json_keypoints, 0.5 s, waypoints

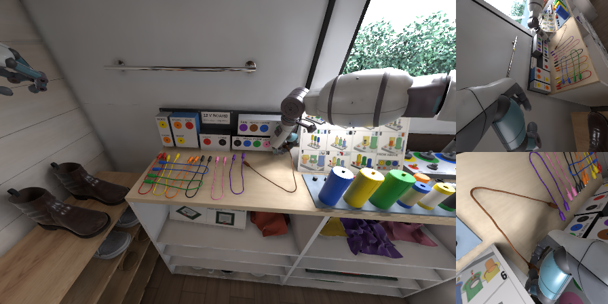R 858 -285 50, 36 -61 -71, 8 78 -62, 0, tips 25 44 133, 31 72 135, 9 56 78. L 694 554 346, 44 25 -86, -51 86 -1, 16, tips 24 -33 133, 26 -84 135, 9 -54 93. Base. Head 0 35. Camera 263 0 454, 81 0 -58, 0 -100 0
{"right": {"points": [815.5, -212.8, 135.2, 857.5, -293.2, 56.1, 859.1, -277.7, 43.6], "thumb": [25.0, 44.0, 133.0], "index": [30.5, 71.8, 134.5], "middle": [8.7, 55.6, 78.3]}, "left": {"points": [641.1, 523.5, 449.9, 684.7, 569.4, 346.4, 702.9, 538.4, 346.6], "thumb": [24.1, -32.6, 133.5], "index": [25.7, -83.7, 135.1], "middle": [8.6, -54.2, 92.5]}, "base": [0.0, 0.0, 0.000], "head": [-0.002, 0.619]}

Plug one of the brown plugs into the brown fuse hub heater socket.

{"right": {"points": [820.9, -213.0, 134.4, 862.8, -293.5, 55.2, 864.4, -277.9, 42.8], "thumb": [27.7, 61.0, 124.9], "index": [30.9, 55.4, 124.6], "middle": [8.7, 56.2, 77.6]}, "left": {"points": [641.5, 523.5, 449.8, 685.1, 569.3, 346.2, 703.2, 538.6, 346.4], "thumb": [24.3, -32.9, 133.3], "index": [25.9, -83.3, 135.4], "middle": [8.6, -54.5, 91.8]}, "base": [0.0, 0.0, 0.001]}
